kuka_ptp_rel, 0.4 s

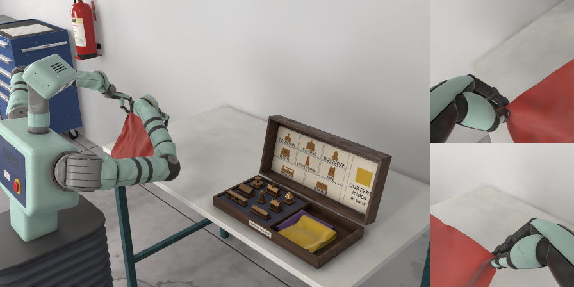R joints 79 17 -41 90 66 -101 108, 569 104 164, 3 44 -90, 100 0 4, 0, tips 12 37 105, 18 42 105, 3 40 106. L joints 104 93 -97 103 106 -45 51, 569 333 164, 2 -26 -97, -100 0 -3, 0, tips 13 -45 100, 19 -47 105, 4 -44 105. Torso joints 203. Base. Camera -414 -1411 953, 58 69 -43, 76 -66 -3

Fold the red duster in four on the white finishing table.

R: PTP_REL {A1 -0.36, A2 -0.99, A3 -0.50, A4 -7.26, A5 -3.79, A6 7.95, A7 -6.86}
R: GRIP(0.1)
R: SET_thumb({thumb_x -1.0, thumb_y -3.0, thumb_z 2.0})
R: SET_index({index_x 0.0, index_y 2.0, index_z 2.0})
R: SET_middle({middle_x 0.0, middle_y 1.0, middle_z 1.0})
L: PTP_REL {A1 -3.23, A2 -5.46, A3 0.33, A4 -6.83, A5 0.12, A6 3.42, A7 -3.44}
